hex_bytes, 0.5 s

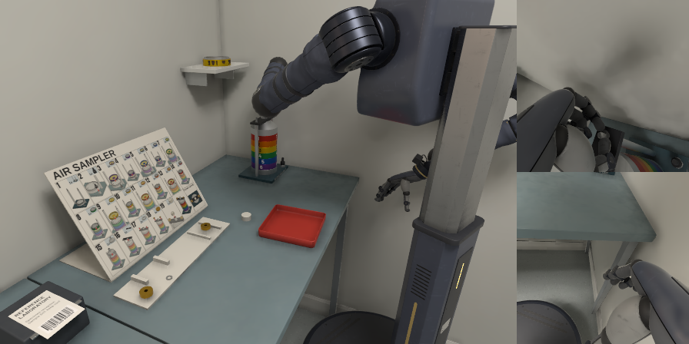R 477 585 1066, -25 93 -28, -59 8 80, 96, tips 15 -12 123, 21 106 124, 4 106 125, -13 107 122, -28 104 102. L 49 332 1379, 0 100 -1, 34 -1 -94, 4, tips 17 -33 107, 18 -59 108, 6 -44 67, -10 -42 60, -22 -41 54. Camera 572, 0 40 92, 100 1 0

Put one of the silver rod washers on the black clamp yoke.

80080080080080080000080080080080080080080080080080080080080080080080180083A800800800FF2800800800800800800800800800800800800800800800
